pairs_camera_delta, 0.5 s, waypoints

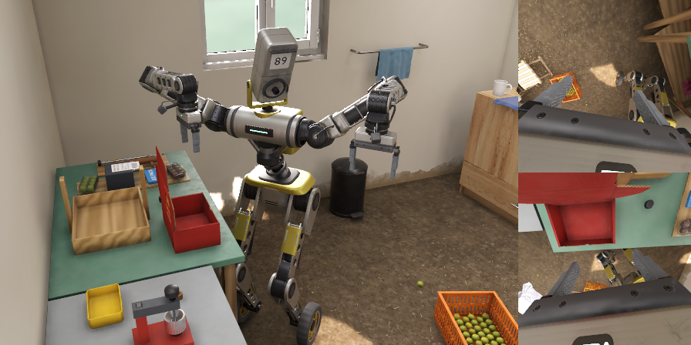R -236 -99 1622, 1 90 43, -49 -37 79, 95. L 335 -8 1397, 1 90 43, -89 -19 42, 110. Base. Camera 909, -1 -90 -43

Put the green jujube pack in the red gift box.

R: position x=-91 y=-6 z=+75 rotation rx=+0.4 ry=+18.9 rz=+8.8 grip=-12 | L: position x=+0 y=+0 z=+0 | base forward=+0 left=+0 turn_left=+0.0
